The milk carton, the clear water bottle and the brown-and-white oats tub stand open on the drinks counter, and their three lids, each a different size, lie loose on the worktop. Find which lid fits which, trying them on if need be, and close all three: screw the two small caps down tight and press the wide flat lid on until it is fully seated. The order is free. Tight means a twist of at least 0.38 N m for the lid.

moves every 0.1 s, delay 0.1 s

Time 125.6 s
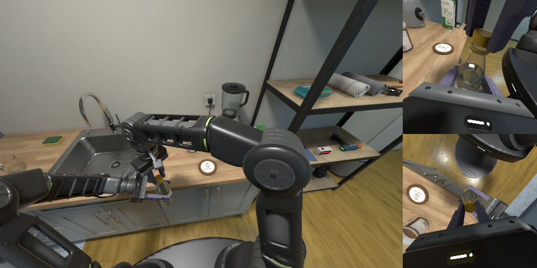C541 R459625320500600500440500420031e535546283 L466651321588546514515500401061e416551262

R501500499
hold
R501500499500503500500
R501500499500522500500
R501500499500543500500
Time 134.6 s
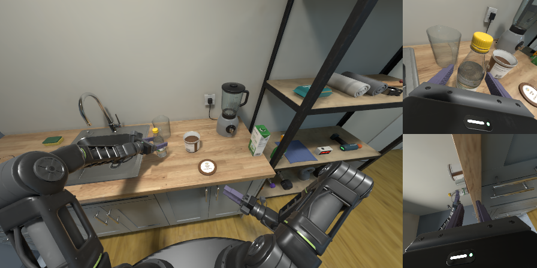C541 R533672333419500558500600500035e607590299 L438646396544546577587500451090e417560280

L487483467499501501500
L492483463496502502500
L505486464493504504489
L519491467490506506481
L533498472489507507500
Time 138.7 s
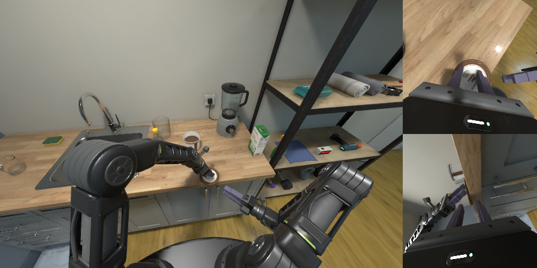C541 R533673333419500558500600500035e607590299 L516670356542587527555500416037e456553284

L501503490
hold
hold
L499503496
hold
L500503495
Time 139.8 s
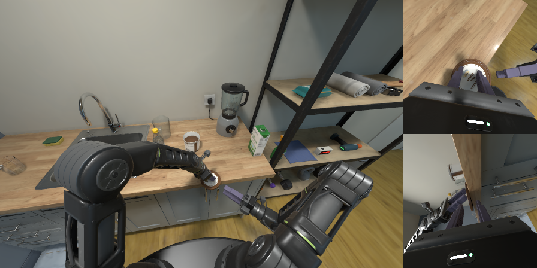C541 R533673333419500558500600500035e607590299 L517670351541587527554500416038e456551282

hold
R497499501 L499498496
R493499504e503503497 L499491496
R489500507e506505494 L498478495
R487500509500500500500e506506495 L495467492
R486499509e505506496 L491461485
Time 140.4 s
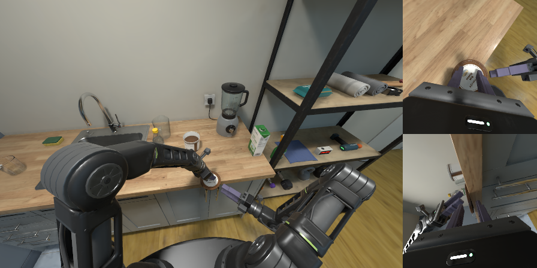C541 R530673335419500558500600500035e608591298 L517664349541587526554500416038e455549278

R486499508e506506495 L488460480
R490500506e505504496 L486463476
R494499503500500500465e504504496 L486468476
R497499501 L489478481
L493486488
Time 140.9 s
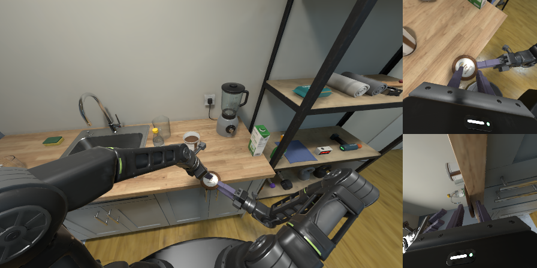C541 R525673340419500558499600500035e611594296 L511645338542587527554500416038e446542260

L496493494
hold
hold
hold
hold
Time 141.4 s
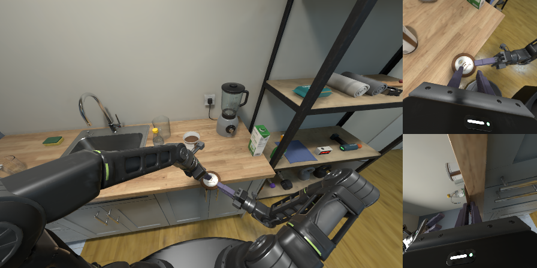C541 R525673340419500558500600500009e611594296 L509642336541587526554500416038e442541256

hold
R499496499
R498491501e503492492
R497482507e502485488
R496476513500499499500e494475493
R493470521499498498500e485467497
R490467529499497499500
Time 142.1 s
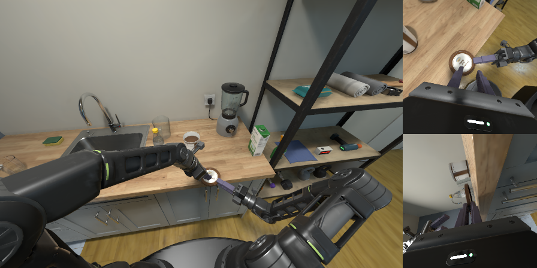C541 R524666343418501558500600500010e610587293 L509642336541587526554500416038e442541256

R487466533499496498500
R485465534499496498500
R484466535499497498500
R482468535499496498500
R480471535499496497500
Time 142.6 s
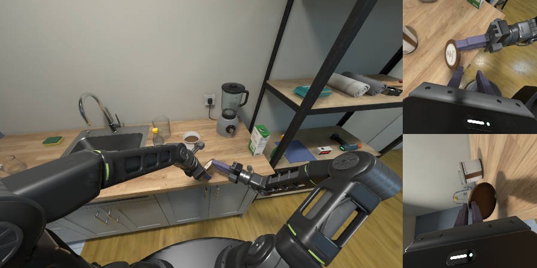C541 R517648361414505551504600497012e599570292 L509642336541587526554500416038e442541256

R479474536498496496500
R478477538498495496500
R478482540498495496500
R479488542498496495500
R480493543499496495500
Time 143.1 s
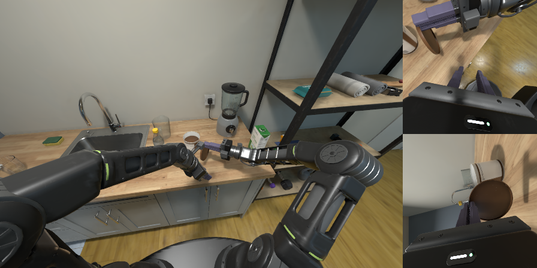C541 R505635383410512542511599494005e590567298 L509642336541587526554500416038e442541256

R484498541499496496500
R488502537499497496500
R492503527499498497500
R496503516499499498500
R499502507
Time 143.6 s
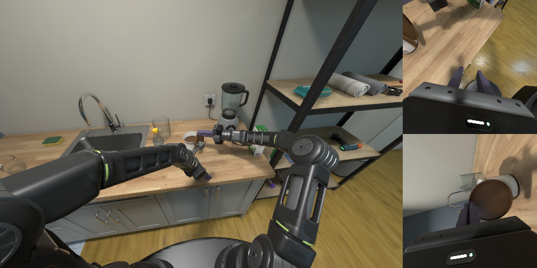C541 R497633403408520535519598493004e582575311 L509642336541587526554500416038e442541255

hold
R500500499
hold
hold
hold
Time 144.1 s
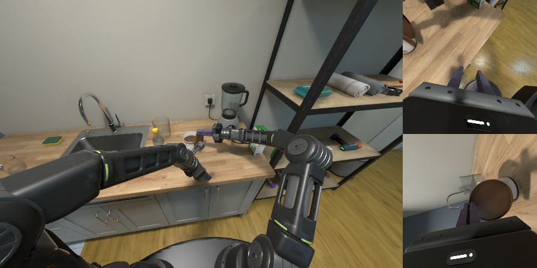C541 R497634405409521535519598492004e581576312 L509642336541587526554500416038e442541255

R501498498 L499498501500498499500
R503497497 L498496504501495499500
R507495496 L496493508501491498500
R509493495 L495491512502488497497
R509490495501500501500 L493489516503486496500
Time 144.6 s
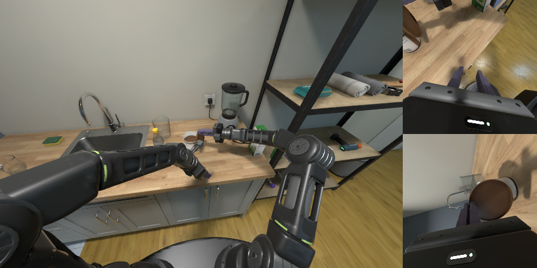C541 R499633405409521535519598492004e582575311 L509641338541586530560499420038e442541254

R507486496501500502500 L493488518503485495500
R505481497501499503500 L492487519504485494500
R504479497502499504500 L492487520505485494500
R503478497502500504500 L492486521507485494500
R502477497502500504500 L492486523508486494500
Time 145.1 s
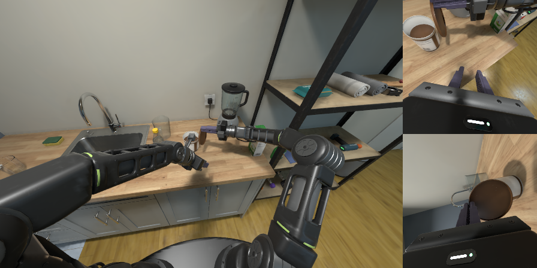C541 R503625403408516535515599494004e584572308 L505635349538580546580497440035e442541252

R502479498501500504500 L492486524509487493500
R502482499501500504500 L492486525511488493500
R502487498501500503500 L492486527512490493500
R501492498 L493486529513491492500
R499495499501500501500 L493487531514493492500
